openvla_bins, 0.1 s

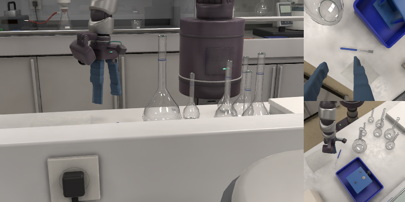R -176 -4 1195, -7 97 22, -47 16 -87, 94. Camera 439, 0 -96 -29

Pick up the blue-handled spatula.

126 135 126 127 145 132 207
